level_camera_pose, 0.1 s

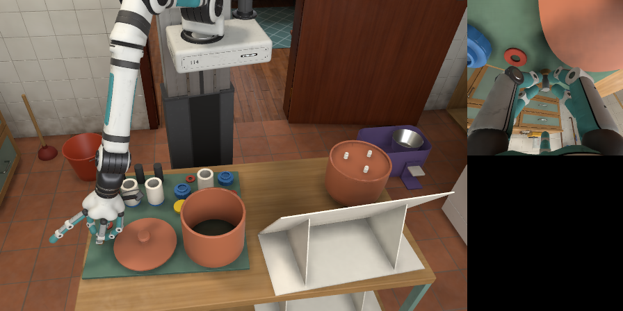R -359 877 637, -30 93 -20, -30 -29 -91, 88, tips 0 -20 146, 20 -7 147, 11 15 147, -69 95 129, -18 -6 147. Base. Camera 922, 1 67 74, 100 -1 0
R410719409470593480470471409088t500500500i500500500m500500500r500500500l500500500 B500500500

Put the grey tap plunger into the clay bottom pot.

R410719409470593480470471409079t500506500i494502500m494493499l508503499
